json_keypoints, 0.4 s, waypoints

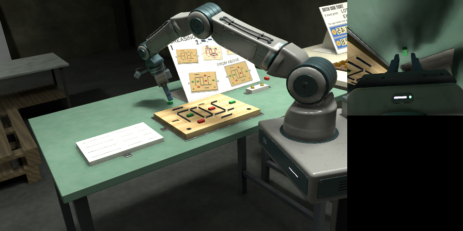R 415 -525 37, -29 0 -96, 0 -100 0, 32. Base. Camera 554 857 517, -10 -92 -38, -98 15 -10
{"arm": {"points": [449.7, -525.4, 151.8, 414.9, -499.3, 37.0, 415.0, -551.3, 36.9]}, "base": [0.0, 0.0, 0.000]}

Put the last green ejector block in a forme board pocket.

{"arm": {"points": [448.7, -526.4, 136.6, 414.0, -500.2, 21.7, 414.0, -552.2, 21.7]}}
